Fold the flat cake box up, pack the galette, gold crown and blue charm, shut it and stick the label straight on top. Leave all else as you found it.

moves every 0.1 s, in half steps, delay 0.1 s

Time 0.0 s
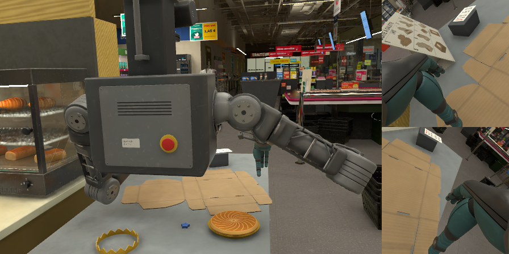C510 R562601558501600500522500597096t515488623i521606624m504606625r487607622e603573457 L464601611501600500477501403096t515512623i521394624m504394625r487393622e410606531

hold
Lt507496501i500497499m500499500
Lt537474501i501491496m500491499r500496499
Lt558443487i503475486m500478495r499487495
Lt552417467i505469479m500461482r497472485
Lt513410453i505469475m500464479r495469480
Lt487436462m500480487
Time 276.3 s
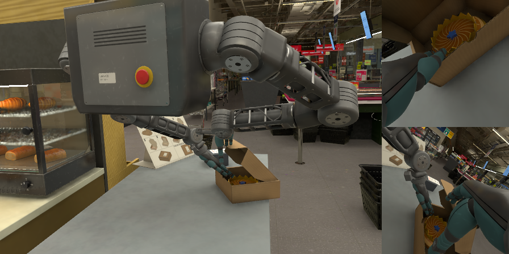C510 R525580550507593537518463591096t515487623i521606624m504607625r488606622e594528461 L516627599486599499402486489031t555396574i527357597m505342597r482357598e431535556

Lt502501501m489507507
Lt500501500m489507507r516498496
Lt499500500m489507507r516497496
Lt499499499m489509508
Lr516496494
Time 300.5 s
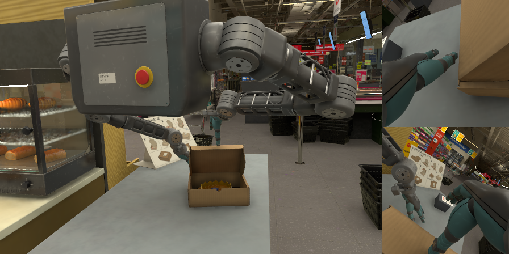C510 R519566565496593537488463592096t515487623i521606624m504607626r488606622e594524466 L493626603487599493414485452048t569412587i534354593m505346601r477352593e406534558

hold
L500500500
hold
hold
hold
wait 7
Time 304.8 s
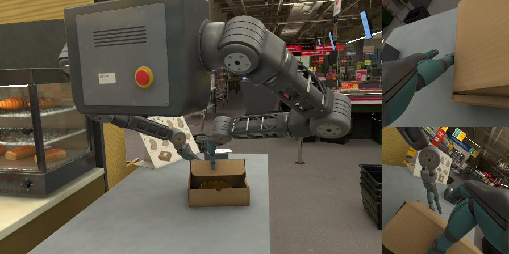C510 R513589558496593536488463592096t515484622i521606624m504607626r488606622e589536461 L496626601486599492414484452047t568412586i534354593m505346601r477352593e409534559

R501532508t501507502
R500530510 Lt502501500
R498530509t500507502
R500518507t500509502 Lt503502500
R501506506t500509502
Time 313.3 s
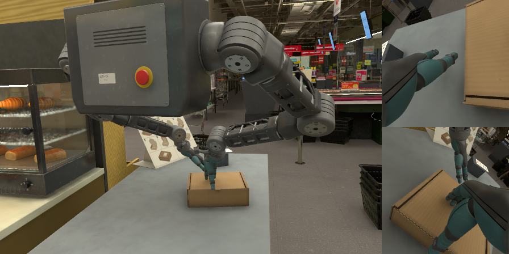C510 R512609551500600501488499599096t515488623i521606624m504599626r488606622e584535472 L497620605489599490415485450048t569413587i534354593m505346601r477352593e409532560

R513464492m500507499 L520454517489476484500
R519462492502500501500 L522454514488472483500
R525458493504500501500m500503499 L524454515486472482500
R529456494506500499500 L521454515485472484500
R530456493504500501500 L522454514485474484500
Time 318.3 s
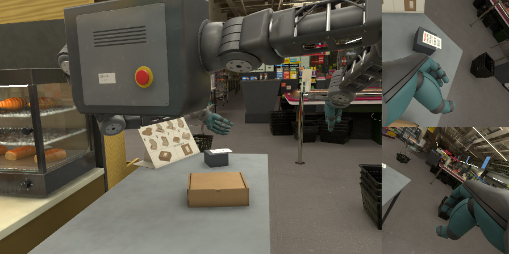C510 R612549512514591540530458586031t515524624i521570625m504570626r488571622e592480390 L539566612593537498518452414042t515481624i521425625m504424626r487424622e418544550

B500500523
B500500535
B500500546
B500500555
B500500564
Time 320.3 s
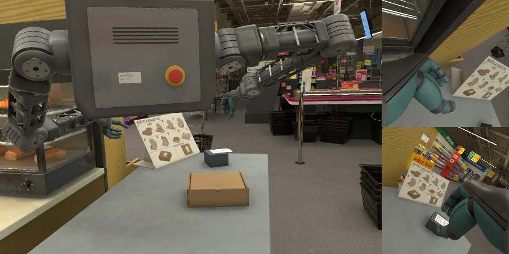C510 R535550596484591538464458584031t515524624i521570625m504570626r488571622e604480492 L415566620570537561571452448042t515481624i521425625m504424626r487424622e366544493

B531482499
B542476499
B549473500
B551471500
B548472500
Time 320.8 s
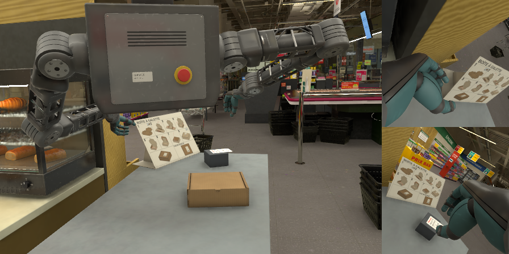C510 R541549621484591539465458583031t515524624i521570625m504570626r488571622e609481517 L421566645570537561571453448042t515481624i521425625m504424626r487424622e372544518

B542477500
B532483500
B518489500
hold
hold
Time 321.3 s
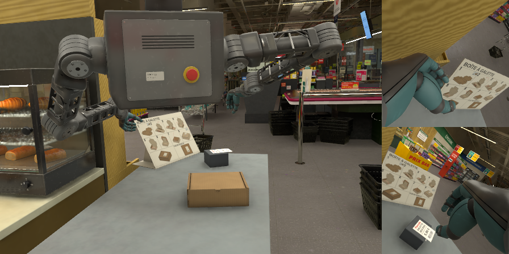C510 R546549638484591539464458583031t515524624i521570625m504570626r488571622e613480533 L425566662570537561571452448042t515481624i521425625m504424626r487424622e376544535

hold
hold
hold
hold
hold
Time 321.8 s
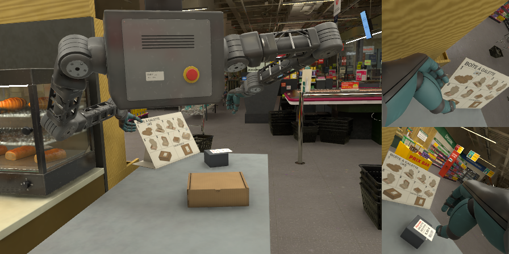C510 R545549636484591539464458584031t515524624i521570625m504570626r488571622e613481532 L425566661570537561571452448042t515481624i521425625m504424626r487424622e376544534

hold
hold
R500506500 L500506500
R500518500e500518500 L500518500e500518500
R500532500e500534500 L500532500e500534500
R500544500e500544500 L500544500e500544500
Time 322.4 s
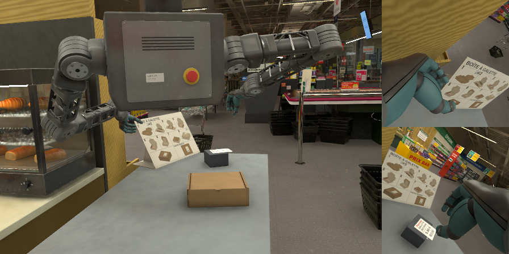C510 R545553637484591539464458584031t515524624i521570625m504570626r488571622e613484532 L425570661570537561571452448042t515481624i521425625m504424626r487424622e376548534

R500552500e500548503 L500552500e501546498
R500552500e500548503 L500554500e501546498
R500544500e500544500 L500546500e501544498
R500542500e500542500 L500540500e500542500
R500540500e500542500 L500538500e500542500
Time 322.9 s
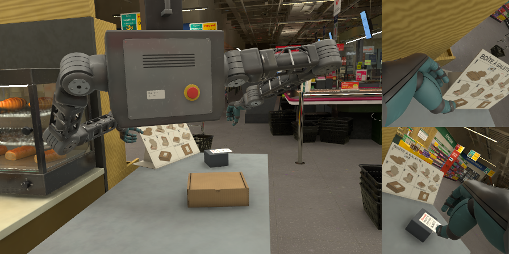C510 R545566637484591539464458583031t515524624i521570625m504570626r488571622e613497533 L425583661570537561571452448042t515481624i521425625m504424626r487424622e376560534

R500542500e500542500 L500542500e500542500
R500542500e500542500 L500542500e500542500
R500542500e500542500 L500542500e500542500
R500542500e500542500 L500540500e500542500
R500538500e501540498 L500538500e499540502
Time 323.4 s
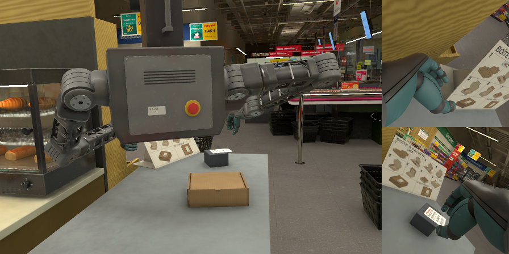C510 R545577637484591539464458584031t515524624i521570625m504570626r488571622e613508533 L424594661570537561571452448042t515481624i521425625m504424626r487424622e376571534

R500528500e500534497 L501528498e496538502
R500514500 L500514500e496524502
hold
R500500500
hold
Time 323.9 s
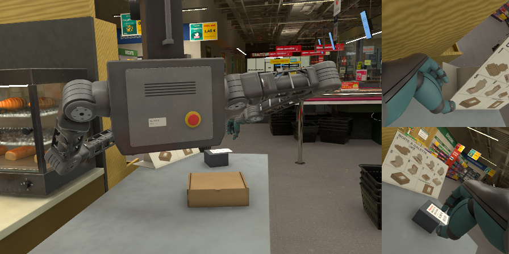C510 R545581637484591539464458583031t515524624i521570625m504570626r488571622e613512532 L425598661570537561571452448042t515481624i521425625m504424626r487424622e376576534

hold
L507522530t500497500i500502500m500503500r500502500
L513540560500502500500t500495500i500505500m500506500r500505500
L521542565
L521536555500502500500t501496499i500501500m500502499
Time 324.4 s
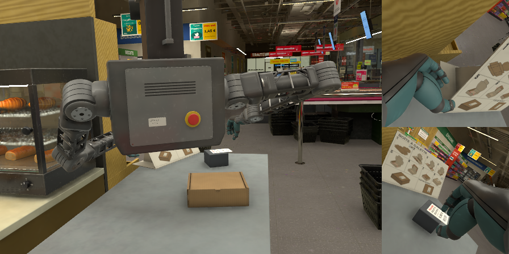C510 R545581637484591539465458584031t515524624i521570625m504570626r488571622e613513532 L427604671571537560570452447033t515477624i521429625m504429626r487428622e383574541

L523530539t501488498i500505499m500503499
L524520528t501500500i500501500m500500499
L528514523t500502500
L528514523t499506501
L528514523
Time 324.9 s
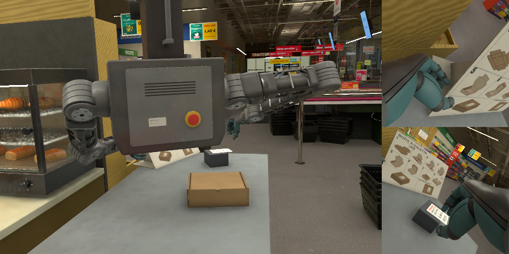C510 R545581637484591539464458584031t515524624i521570625m504570626r488571622e613513532 L434609679571537560570452447030t515475624i521431625m504430625r487429622e394571549

L525514521
L515510514m500500501
hold
hold
hold
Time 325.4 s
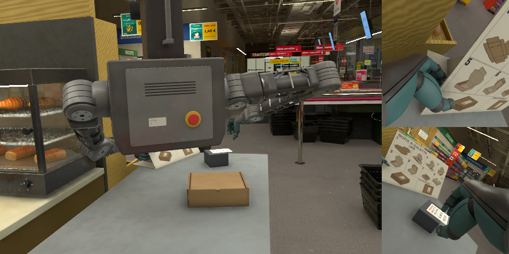C510 R545581637484591539464458584031t515524624i521570625m504570626r488571622e613513532 L437611682571537560570452447031t515477624i521431625m504430626r487429622e399569552

hold
hold
hold
L497500500
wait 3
Lt500495500i500504500m500506500r500505500
hold
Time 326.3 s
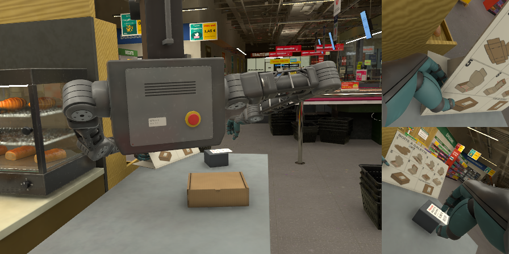C510 R545581637484591539464458584031t515524624i521570625m504570626r488571622e613513532 L437611682571537560570452447030t515476624i521431625m504431626r487430622e399569552

Lt500495500i500504500m500506500r500505500
Lt500495500i500504500m500506500r500505500
Lt500496500i500504500m500506500r500505500
Lt500496500i500504500m500506500r500505500
Lt500496500i500505500m500506499r500505500
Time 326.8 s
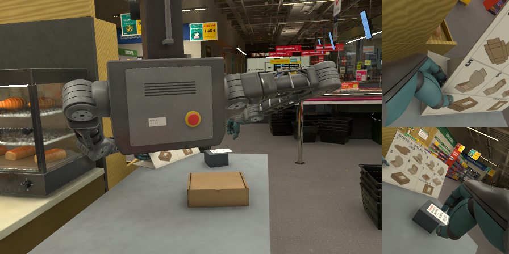C510 R545581637484591539464458584031t515524624i521570625m504570626r488571622e613513532 L437611682571537560570452447014t515468624i521438625m504441626r487438622e399569552

Lt500496500i500505500m500506499r500505500
Lt500496500i500505500m500506500r500505500
Lt500495500i500505500r500505500
Lt500495500i500505500m500503500r500505500
Lt500495500i500505500m500499500r500505500
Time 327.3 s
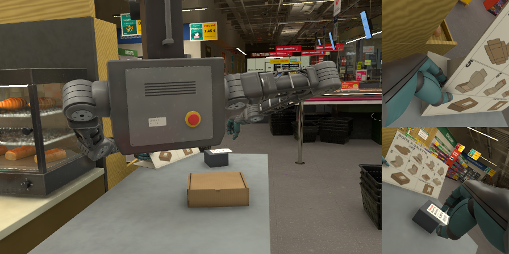C510 R545581637484591539464458584031t515524624i521570625m504570626r488571622e613513532 L437611682571537560570452447002t515463625i521445626m504447626r487446622e399569552

Lt500498499i500502500m500502499r500506500
Lt501492497i499503498m500504498
Lt501486494i499506497m500506497r501503499
Lt502481493i499507496m500506497r501504498
Lt502482493i500506497
hold
Li500506498
hold
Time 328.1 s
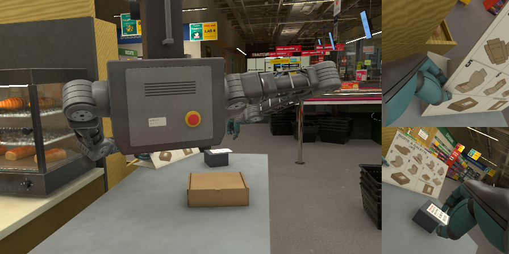C510 R545581637484591539464458584031t515524624i521570625m504570626r488571622e613513532 L437611682571537560570453447000t515461624i521448624m503448625r487449622e399569552

Lt501483494
hold
L510500493498496499500
L524500481498492499500e499518484
L537500470500488500500e504528478
L541502468500486500500e512532474
L541502468500486500500e519530477
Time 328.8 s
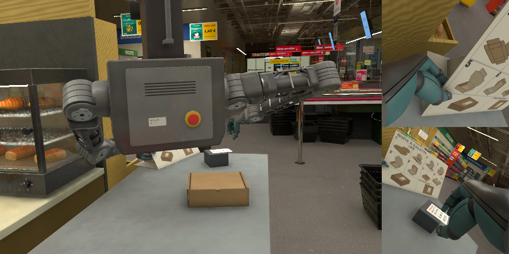C510 R545581637484591539465458584031t515524624i521570625m504570626r488571622e613512532 L442611678567537564573453451000t515461624i521448625m503448625r487449622e400574548

L541500471500486500500r501505498e523526479
L541500471500484500500
L543500472500486497500e525518486
L545500473500486497500e518508493
L543500475500486500500e514502501
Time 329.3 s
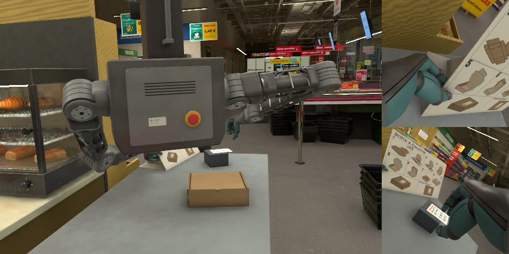C510 R545581637484591539464458584031t515524624i521570625m504570626r488571622e613512532 L452611671559537572579452460000t515461624i521448625m503448625r487449622e405579544

L545500476500486500500e514498505
L545500476500486500500e516494509
L547500477500486500500e519492512
L547498480498486499500r501506497e523488512
L547500480498486499500e526486515
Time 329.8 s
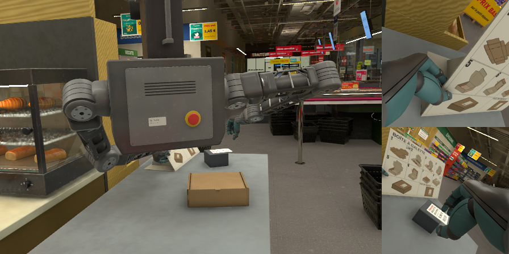C510 R545581637484591539464458584031t515524624i521570625m504570626r488571622e613512532 L464611664548537580584453472000t515461624i521448625m503448625r487449622e411578546

L546500482500486500500e533488512
L535498486500490500500
L519498492
hold
hold
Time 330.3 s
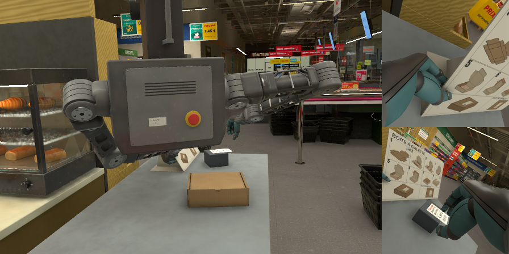C510 R545581637484591539464458584031t515524624i521570625m504570626r488571622e613512532 L472611660541537583586453479000t515461624i521448625m503448625r487449622e416576547

hold
hold
hold
L500498503
hold
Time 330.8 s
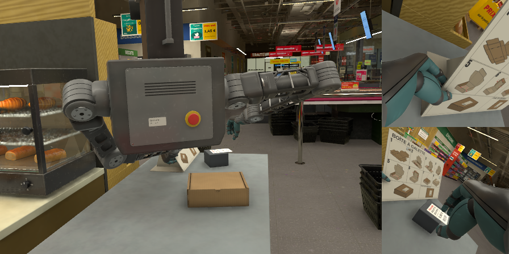C510 R545581637484591539464458584031t515524624i521570625m504570626r488571622e613512532 L472611660541537583586453479000t515461624i521448625m503448625r487449622e416576547

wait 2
Lt501487495i499504498m501504498r502505498
Lt500496499i500501500m500501500r501502499
Lt500501500i500499500m500499500r500499500
Lt500503500i501497500m500497500r499497500
Lt500505500i500495500m500495500r500496500
Lt500517500i500482500m500484500r498478499
L498502499500498500500t500523500i500475501m500474500r500474500
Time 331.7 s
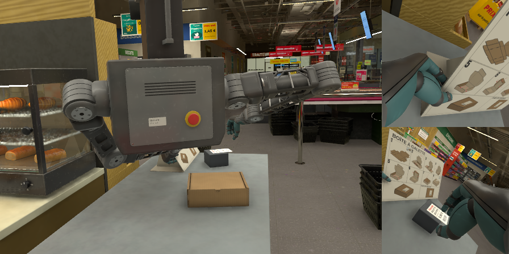C510 R545581637484591539464458584031t515524624i521570625m504570626r488571622e613512532 L472611660541537583585452479007t515466624i521444625m503444626r487446622e416576547

Lr501480499
Lr502489499
Lt500503500r501495499
hold
hold
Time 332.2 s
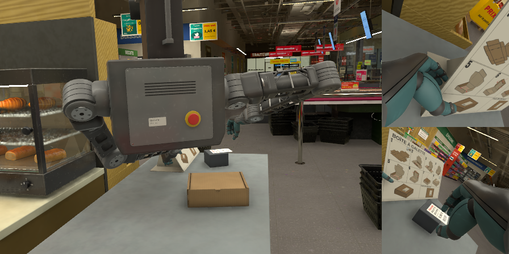C510 R545581637484591539464458584031t515524624i521570625m504570626r488571622e613512532 L472611660540537584586452480052t514487624i521420626m503420625r487420621e417576547

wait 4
L500498497
L489488477e472508491
L478480456e446516482
L471478446e444524471
L471476446e458534459
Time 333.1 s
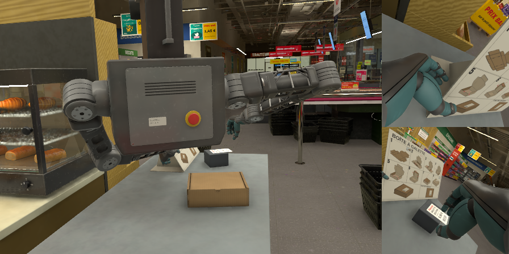C510 R545581637484591539464458584031t515524624i521570625m504570626r488571622e613512532 L468608653540537583586452480052t515487625i521420626m503419625r487419621e408579544

L461474451500496500500e464532458
L447472458500492500500e458520466
L427468468500486500500e452510474
L413466473500482500500e451506476
L409466475500480500500e451504476
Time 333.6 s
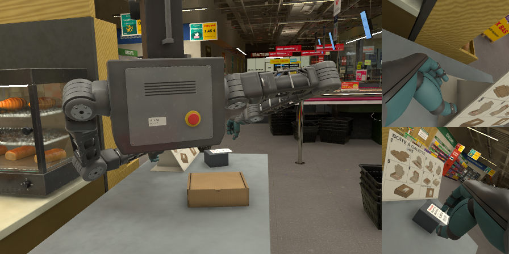C510 R545581637484591539464458583031t515524624i521570625m504570626r488571622e613512532 L452600642533538587587452488052t515487625i521420626m503419625r487419621e396585535

L408466476500480500500e452500477
L407466478500480500500e467508471
L413468480502480501500e490522460
L445482487e504520471
L482494494500494500500e504508488
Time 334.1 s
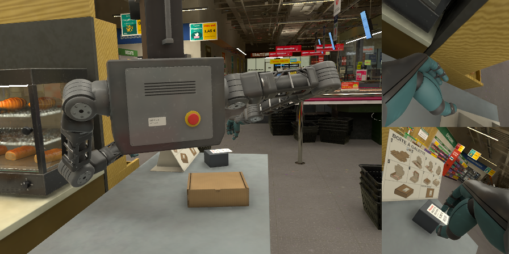C510 R545581637484591539464458584031t515524624i521570625m504570626r488571622e613512532 L429592637519537591588452502052t515487625i521420626m503419625r487419621e389588527

hold
hold
hold
R500500503500498500500
R499500512502496501500
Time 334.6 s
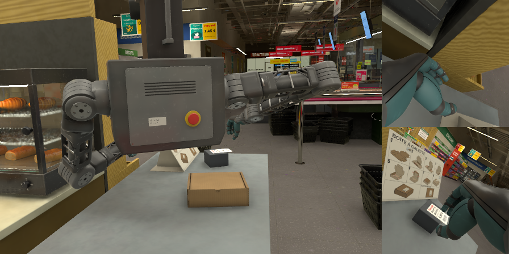C510 R545581637484591539464458583031t515524624i521570625m504570626r488571622e613512533 L429592637518537591588452503052t515487625i521420626m503419625r487419621e390588527

R498500526503492500500
R496500539504486501500
R492500551506482502500
R490500560509478504500
R488500566512476507500
